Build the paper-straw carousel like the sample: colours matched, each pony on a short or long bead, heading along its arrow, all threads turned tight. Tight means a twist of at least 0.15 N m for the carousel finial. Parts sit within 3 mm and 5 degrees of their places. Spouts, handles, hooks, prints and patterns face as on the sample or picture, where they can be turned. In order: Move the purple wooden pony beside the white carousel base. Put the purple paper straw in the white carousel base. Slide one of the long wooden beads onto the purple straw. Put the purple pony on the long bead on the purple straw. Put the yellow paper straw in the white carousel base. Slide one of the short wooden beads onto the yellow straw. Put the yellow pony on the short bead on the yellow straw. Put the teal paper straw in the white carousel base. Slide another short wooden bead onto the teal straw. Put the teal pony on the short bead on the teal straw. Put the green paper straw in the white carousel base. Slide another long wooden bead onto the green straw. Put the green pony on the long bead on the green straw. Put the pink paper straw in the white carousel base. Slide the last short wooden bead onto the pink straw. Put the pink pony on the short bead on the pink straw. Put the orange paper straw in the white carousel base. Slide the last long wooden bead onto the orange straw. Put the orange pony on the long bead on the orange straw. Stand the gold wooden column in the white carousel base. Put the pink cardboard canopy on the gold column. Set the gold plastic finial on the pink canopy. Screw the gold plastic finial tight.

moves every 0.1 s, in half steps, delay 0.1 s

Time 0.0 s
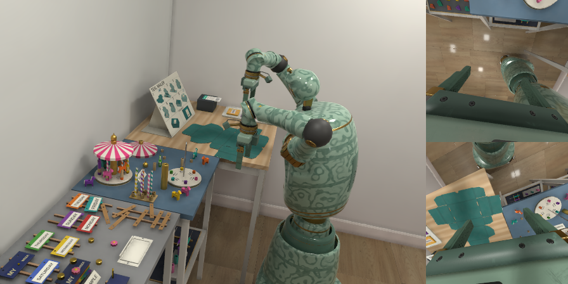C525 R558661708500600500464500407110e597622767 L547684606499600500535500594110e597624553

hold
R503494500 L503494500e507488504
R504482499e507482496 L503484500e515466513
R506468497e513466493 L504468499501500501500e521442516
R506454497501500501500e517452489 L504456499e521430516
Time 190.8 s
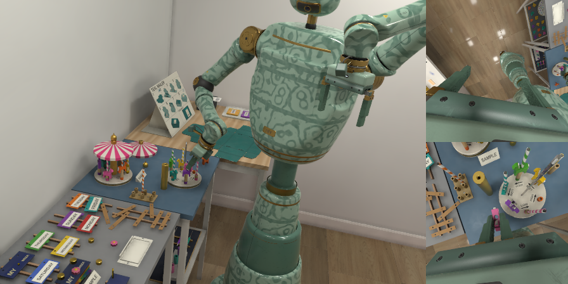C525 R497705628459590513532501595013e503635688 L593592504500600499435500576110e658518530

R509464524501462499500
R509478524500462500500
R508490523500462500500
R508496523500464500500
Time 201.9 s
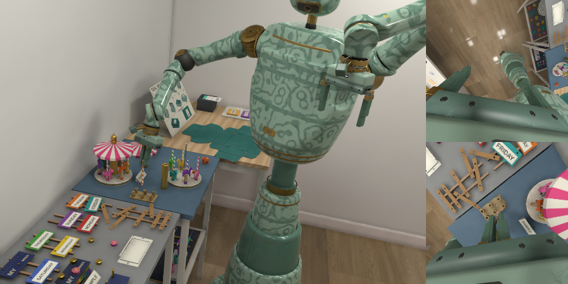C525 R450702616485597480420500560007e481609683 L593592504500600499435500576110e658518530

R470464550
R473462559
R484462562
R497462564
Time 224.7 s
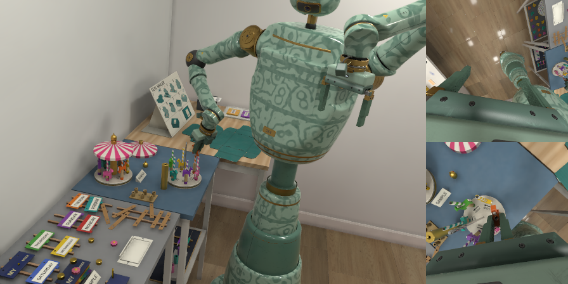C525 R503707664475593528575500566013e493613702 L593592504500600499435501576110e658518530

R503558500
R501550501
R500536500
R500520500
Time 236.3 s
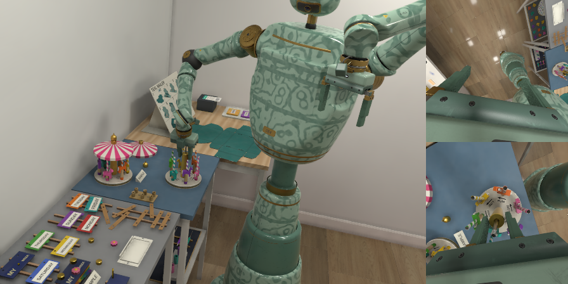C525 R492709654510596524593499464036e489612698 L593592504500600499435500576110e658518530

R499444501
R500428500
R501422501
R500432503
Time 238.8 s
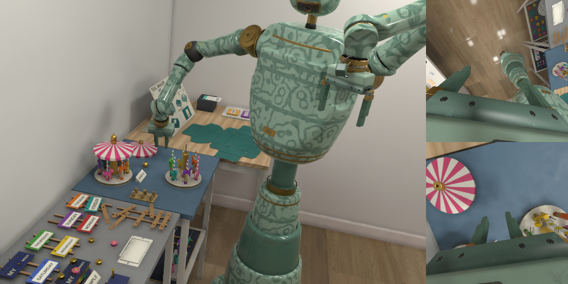C525 R463714683505598522598499481036e490604705 L593592504500600499435500576110e658518530

Re500502508 L500514500e500516500
R501498499e500506511 L500522500e501524501
Re501506513 L500528500e500530500
Re500508514 L501532501e500534500
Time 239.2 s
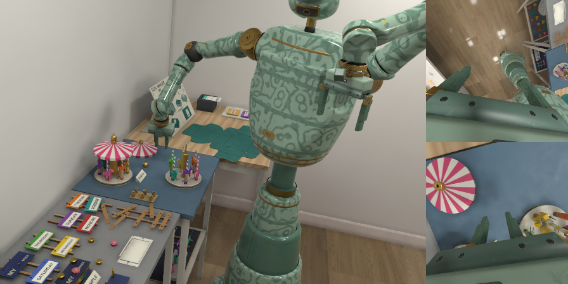C525 R463714683505598522598499481036e490605707 L593596504500600499435500576110e658521530

Re501510516 L500536500e500538500
Re501510516 L500540500e500542500
Re502512514 L500540500e500542500
Re502512514 L501538499e500540500
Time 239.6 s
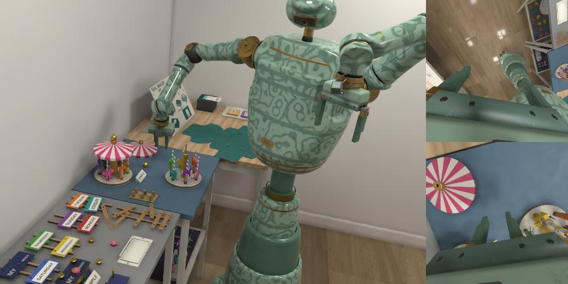C525 R463714683505598522598500481036e490607710 L593604504500600499435500576110e658529529

Re504512513 L503536500e500538500
R500500500e503512511 L501534501e500536500
Re503510509 L501530501e500532500
Re503508506 L500522500e500524500
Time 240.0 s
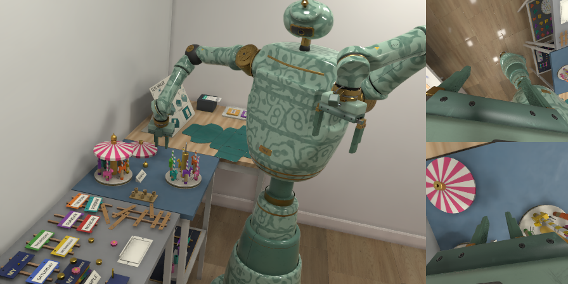C525 R463714683505598521598500481036e491609712 L593612504500600499435500576110e658537530

R500502500 L500514500e500516500
L501508501e500508500
hold
hold
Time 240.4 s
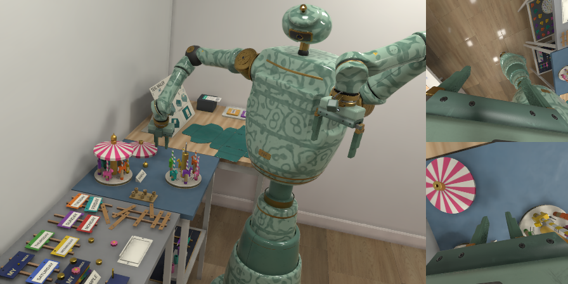C525 R463714683505598522598499481036e491611713 L593614504500600499435500576110e659541530

hold
R491500511500498500500
R477500525500496500500
R458502546497492500500 L500500500
R443506559497490500500
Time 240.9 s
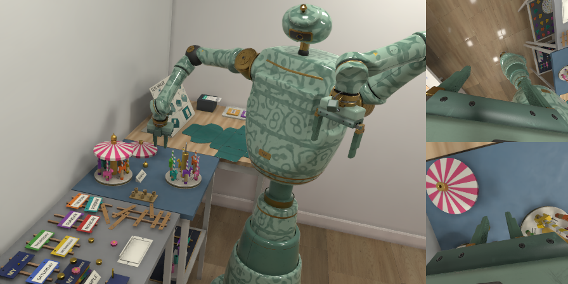C525 R461714685504598522598499482036e491610714 L593614504500600499435500576110e659541530

R433506569497488500500
R432508570497486500500
R432510573497486503500
R432510570497488503500
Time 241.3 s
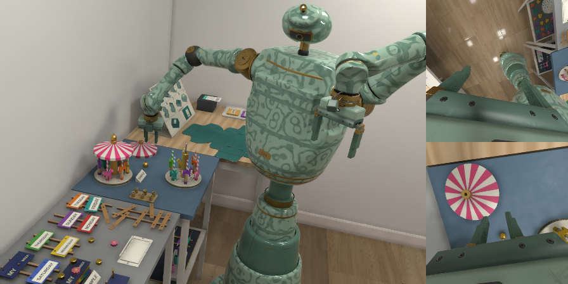C525 R447716699504598519600498491036e491611713 L593614504500600499435500576110e659541530

R445508558499490501500
R459508541499492501500
R478506523
R490504510
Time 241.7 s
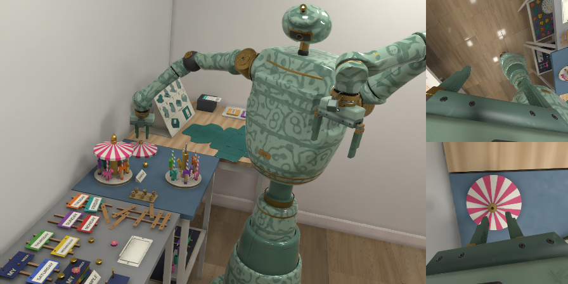C525 R435718711502598517600499498036e489617710 L593614504500600499435500576110e659541530

R499502501
hold
hold
hold
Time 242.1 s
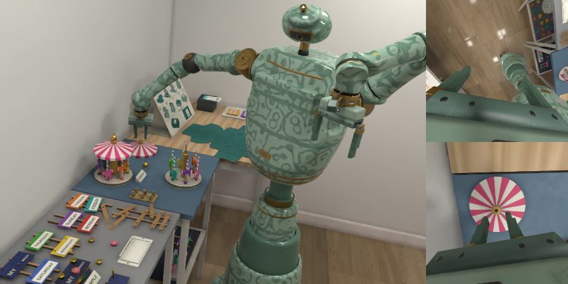C525 R434719712501598517600499499036e489618709 L593614504500600499435500576110e659541530

R501512510500498500500
R501526518
R500532517
R500528508
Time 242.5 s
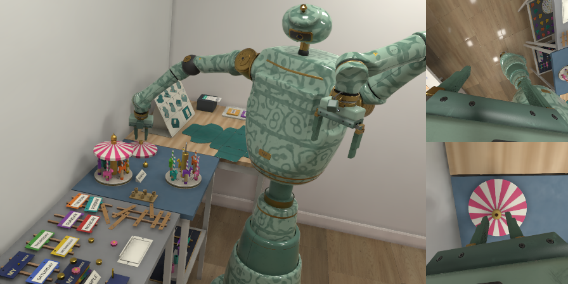C525 R434722714501599517600499500036e489620708 L593614504500600499435500576110e659541530

R500520503
R500512500
hold
hold
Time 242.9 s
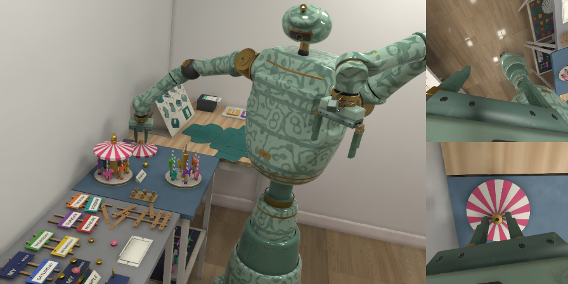C525 R434726715501599517600499500036e488624706 L593614504500600499435500576110e659541530

R500500500500500500494
hold
R500500500500500500494
hold
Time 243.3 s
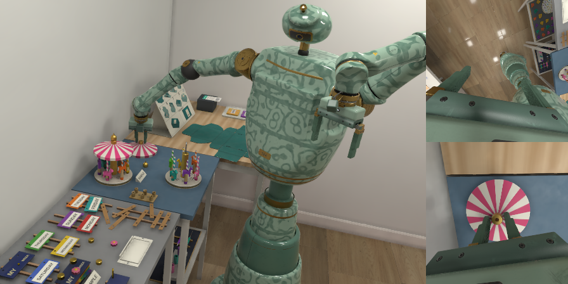C525 R434726715501599517600499500024e488625705 L593614504500600499435500576110e659541530

R500498500500500500494
hold
R500498500500500500494
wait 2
R500494500
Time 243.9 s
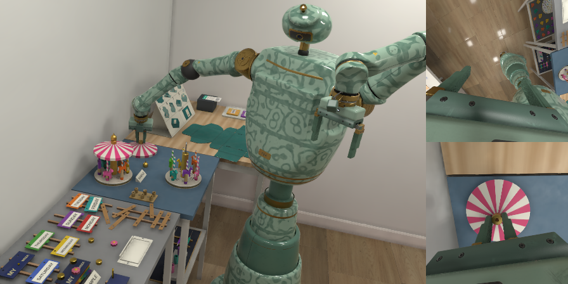C525 R434726715501598517600499500022e488625705 L593614504500600499435500576110e659541530

R500486500
R504474499
R507462493500504500500
R520448481500512500500
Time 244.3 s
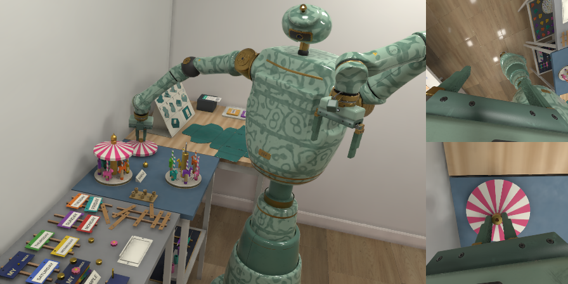C525 R434722715501598517600499499022e489622707 L593614504500600499435501576110e659541530

R535438464500522500500
R549432450500530500500
R557430441499534499500
R561430437499536499500
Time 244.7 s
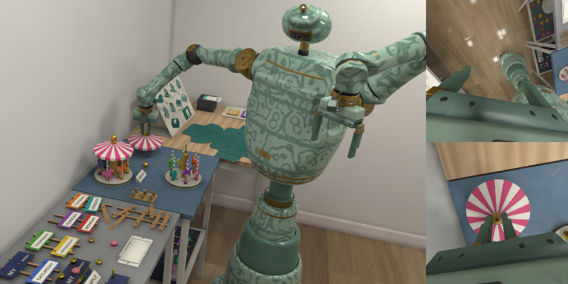C525 R442709707503598518598500482022e492609714 L593614504500600499435501576110e659541530

R561430437500536497500
R561430437500538497500
R563430435499538499500
R561430434499538499500e519472515
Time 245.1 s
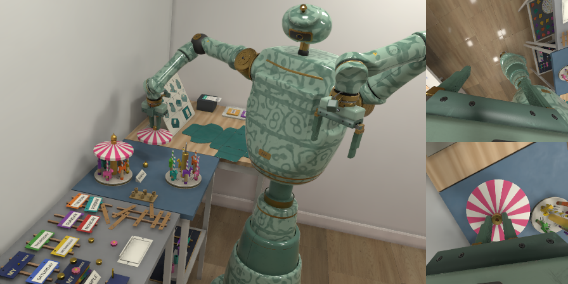C525 R455695693507598517590500457022e496598719 L593614504500600499435501576110e659541530

R561430434499538499500
R561434434499538499500
R563442435500538497500
R563456432500538497500
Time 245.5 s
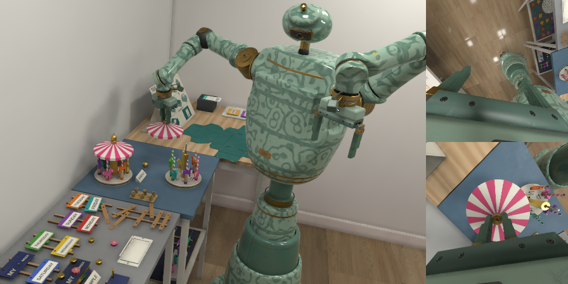C525 R468680680511598514576501434022e500592722 L593614504500600499435501576110e658540529

R563474432500538497500
R563488432499538499500
R563496432499538499500
R560500435499538499500
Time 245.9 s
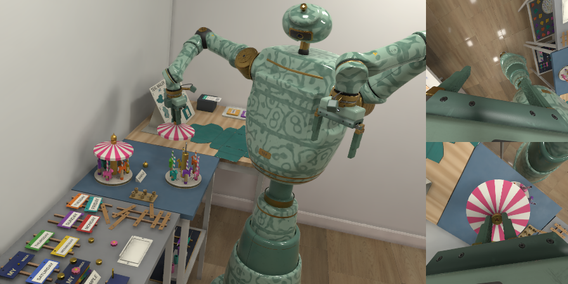C525 R481675666514598511555501416022e499591721 L593614504500600499435501576110e659540529

R554502441499534499500
R542502454499526499500
R529500470499518499500
R516500485
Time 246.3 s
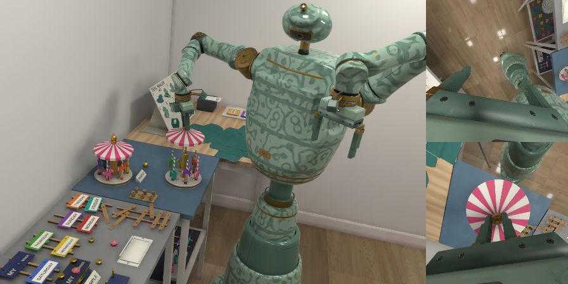C525 R491676655517598507535501406022e495597718 L593614504500600499435501576110e659540529

hold
hold
hold
R499506501
R499512501501502501500
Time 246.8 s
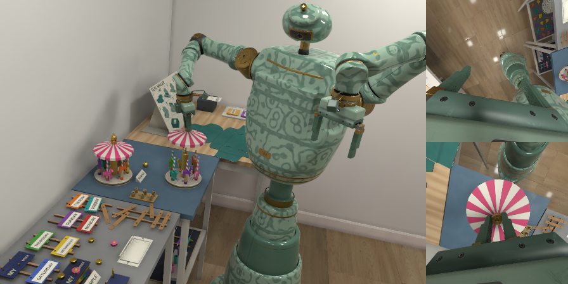C525 R492676654517598506533500406022e495598718 L593614504500600499435500576110e659540529

R500516500
R500516500
R500516500
R500516500
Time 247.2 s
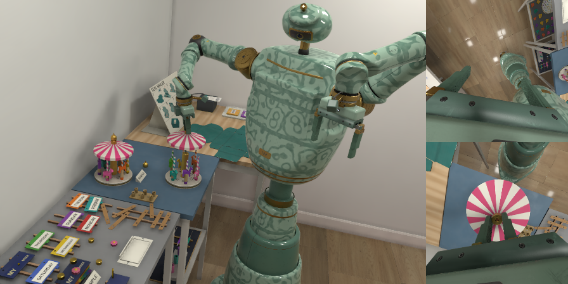C525 R492679654517598507532501405022e494599717 L593614504500600499435500576110e659540529

R500514500
R500510500
R500506500
hold
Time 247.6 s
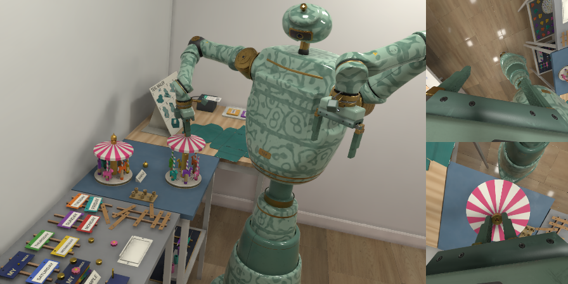C525 R492682654517598507532501405022e493601717 L593614504500600499435500576110e659540529

hold
hold
R500514500
R500530500
R501542501
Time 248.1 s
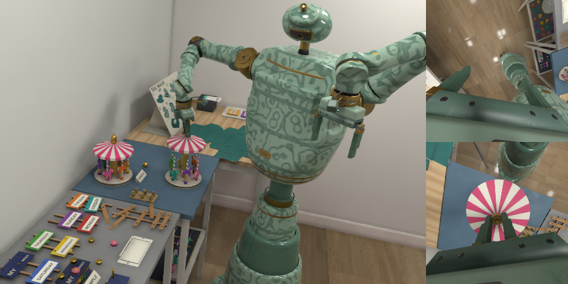C525 R492683654517598507532501405022e493602716 L593614504500600499435500576110e659540529

R501546501
R500540500
R500528500
R500516500
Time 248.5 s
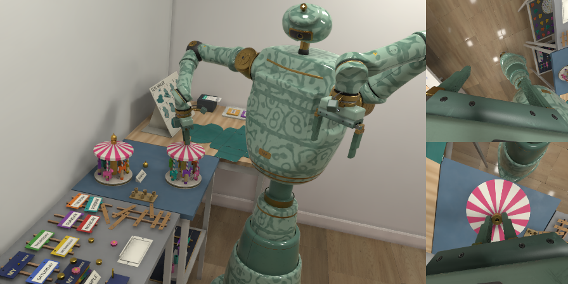C525 R492693654517598507532501405022e492606715 L593614504500600499435500576110e659540529

R500508500
hold
R501500501
hold
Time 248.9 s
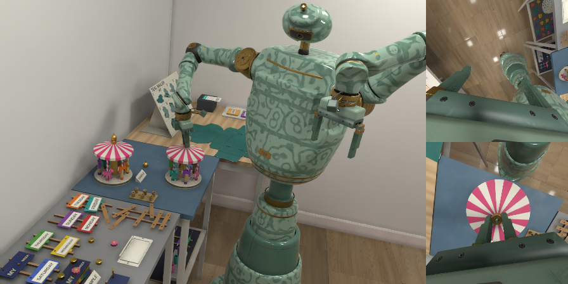C525 R492695654517598507532501405022e491608714 L593614504500600499435500576110e659540529

hold
R500500500500500500510
R500500500500500500508
R500498500
R500488500
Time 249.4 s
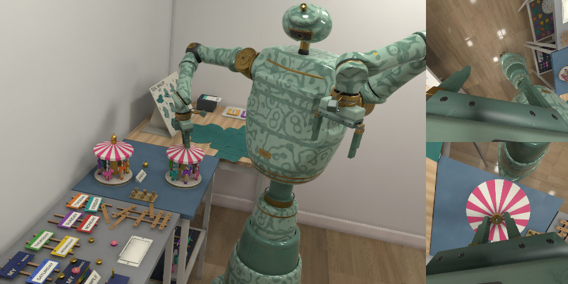C525 R492695654517598507532501405030e491608714 L593614504500600499435500576110e659540529

R500476500
R499470501
R499470501500502500508
R489478505500506500500
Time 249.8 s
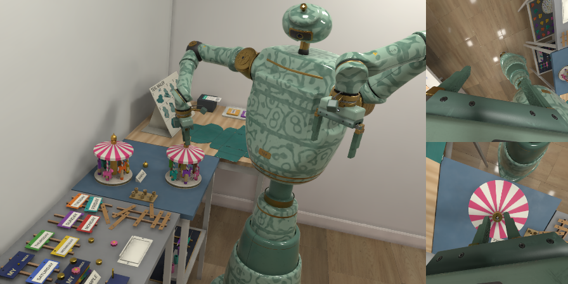C525 R492691654517598507532501405030e492605715 L593614504500600499435500576110e659540529

R477488511499512499500
R463498519500522497500
R448504527500530497500
R441512528500534497500
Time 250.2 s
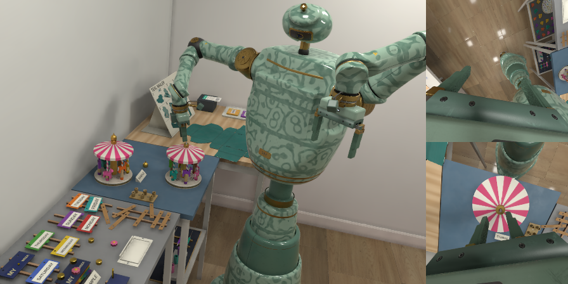C525 R487688656518598505524501403038e493602716 L593614504500600499435500576110e659540529

R437522529500536497500
R436532531501536499500
R436538531501536499500
R437540529499536499500
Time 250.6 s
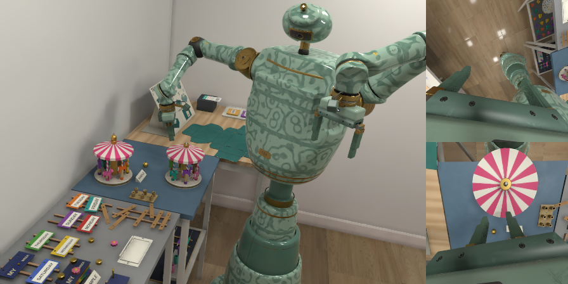C525 R474693662521598500498501400038e493602716 L593614504500600499435500576110e659540529

R437544529499536499500
R437548529499536499500
R437554529501536499500
R436558531500536500500
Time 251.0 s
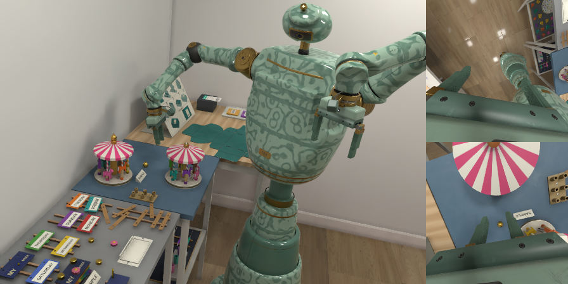C525 R461702668523597494472501404038e491608714 L593614504500600499435500576110e659540529

R437560529500534500500
R443558527500532500500
R453554520500526500500
R469546513500518500500
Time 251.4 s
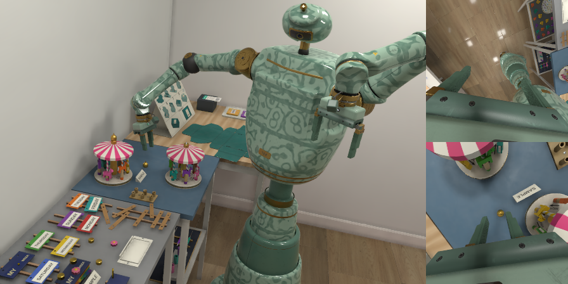C525 R447715674522597488448501414038e488619707 L593614504500600499435500576110e659540529

R483538508500510500500
R494526503
R497514500
hold
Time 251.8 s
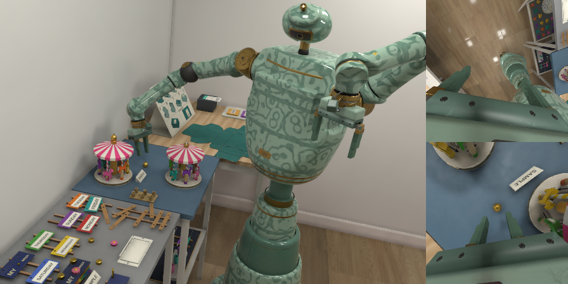C525 R443723676521597486441501419038e487627702 L593614504500600499435500576110e659540529

R500500500
hold
hold
hold
R510514493
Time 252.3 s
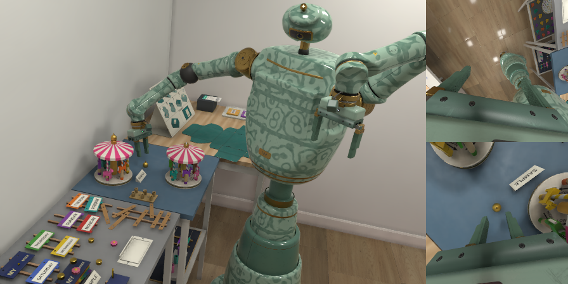C525 R443724676521597486441501419038e487628701 L593614504500600499435500576110e659540529

R517530486
R517542486e500518489
R513544490
R507538496
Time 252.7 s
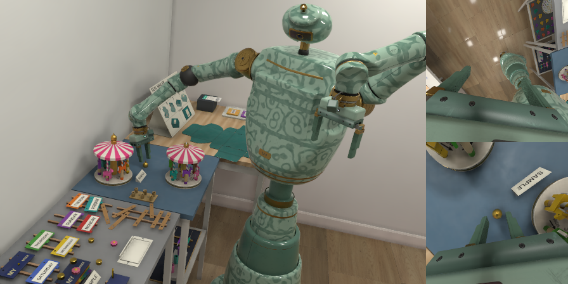C525 R446730674521597486441501419038e487630700 L593614504500600499435500576110e659540529

R504528499
R501518499
R501510499
R499504501
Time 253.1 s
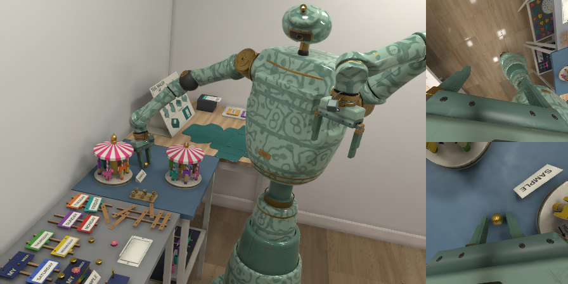C525 R446736673521597486441501419038e487635697 L593614504500600499435500576110e659541530

hold
R500500500
R500500500499500501494
hold
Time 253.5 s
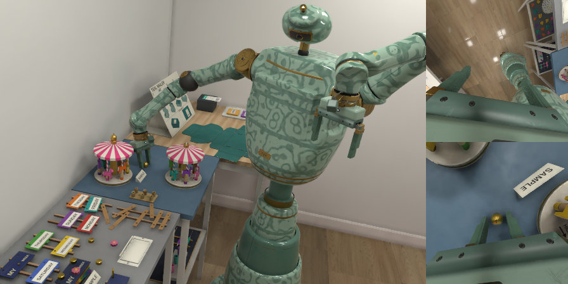C525 R446736673521597486441501419038e487636696 L593614504500600499435500576110e659541530

R500498500500500500494
hold
R500500500500500500494
hold
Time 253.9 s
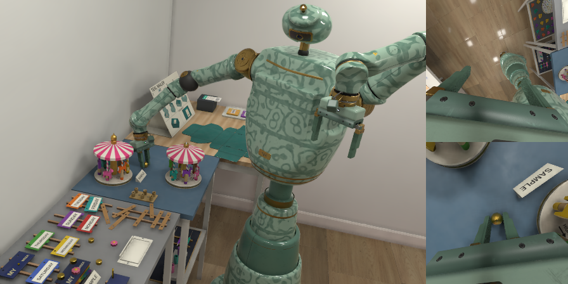C525 R446736673521597486441501419024e488635696 L593614504500600499435500576110e659541530

R503500500
hold
R500500500500500500494
hold
R500500500
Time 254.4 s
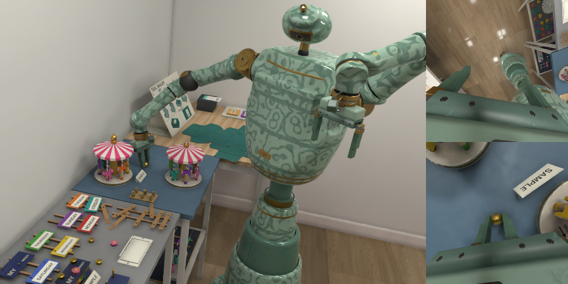C525 R446736673521597486441501419024e488635696 L593614504500600499435500576110e659541530

R500498500
R501484501
R499466501
R501438501
R506416497500498500500
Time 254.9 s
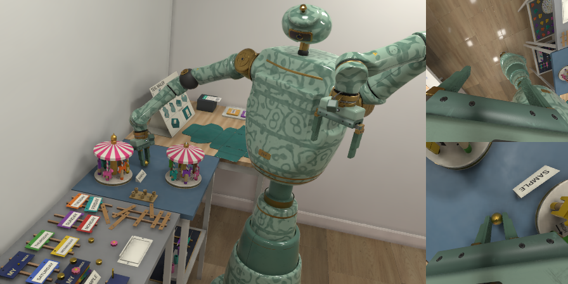C525 R446733674520597486441501419024e487633699 L593614504500600499435500576110e659541530

R520402492500492500500
R536400483500488497500
R552406476500482497500
R564414469499476499500
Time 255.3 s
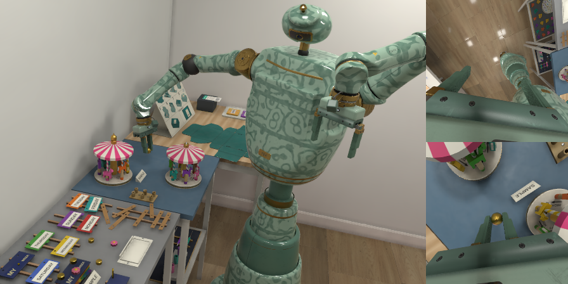C525 R450714672520597487445501417024e489618709 L593614504500600499435501576110e659541530

R573422464499474499500
R577428462500472497500
R582434461500470497500
R585440458500468497500
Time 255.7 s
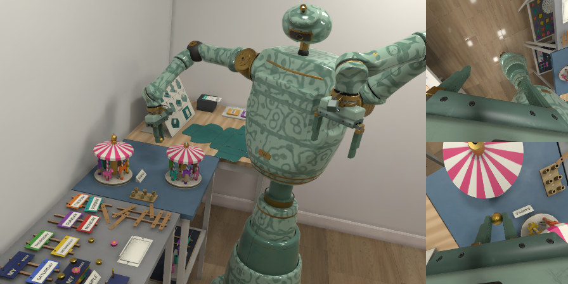C525 R464697665522597491461501408024e492605715 L593614504500600499435501576110e659541530

R585452458500468497500
R580464460499470499500
R562478469499478499500
R542488480500486500500
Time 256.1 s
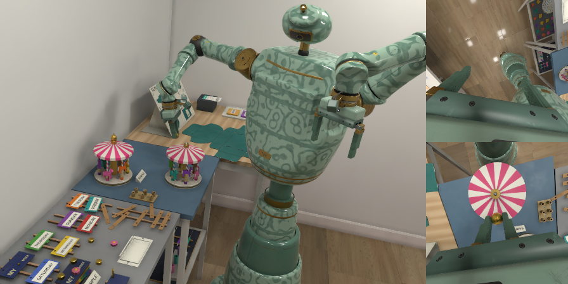C525 R482687657524597497482501402024e494600717 L593614504500600499435501576110e659541530

R521496491501492499500
hold
hold
R500498500
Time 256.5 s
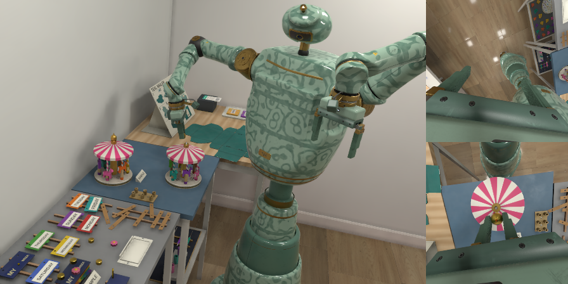C525 R487686654525597499489501401024e494601717 L593614504500600499435500576110e659541530

R503498500
R514502498
R526506498
R524506499
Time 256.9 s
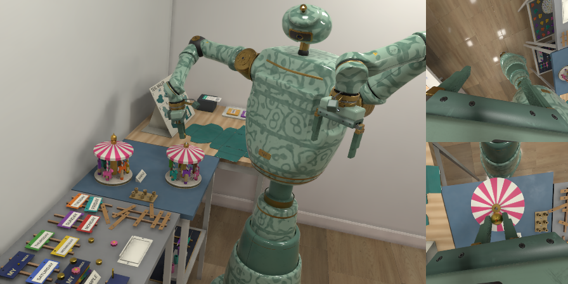C525 R488686654525597499489501401024e494601717 L593614504500600499435500576110e659541530

R514506500
R506510500
R501516499
R500516500
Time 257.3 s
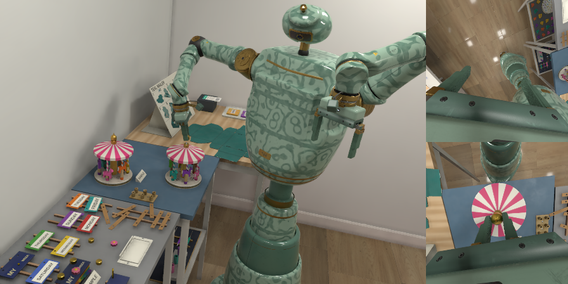C525 R492687654525597499489501401024e494601717 L593614504500600499435500576110e659541530

R500512500
R500506500499500501500
hold
hold
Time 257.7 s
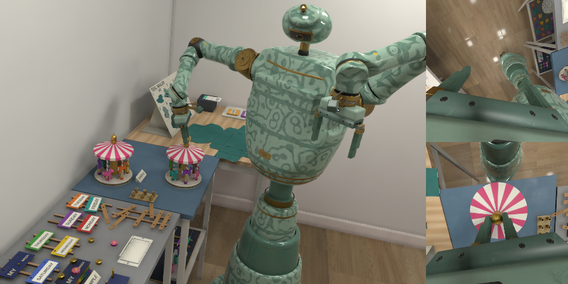C525 R492690654525597498489501401024e493602717 L593614504500600499435500576110e659541530

hold
R500502500
R500504500500502500500
R500502500500516500500
R500500500500530500500
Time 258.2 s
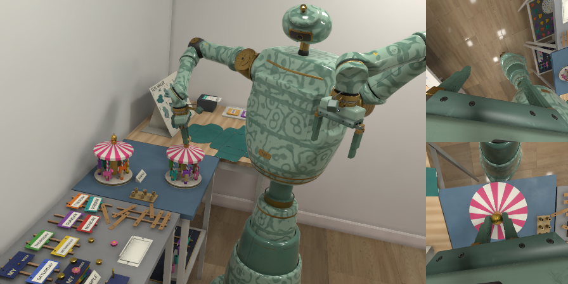C525 R492691654524597498489501401024e493602717 L593614504500600499435500576110e659541530

R500500500500536500500
R500500500500538500500
R500500500500538500500
R500500500500538500500
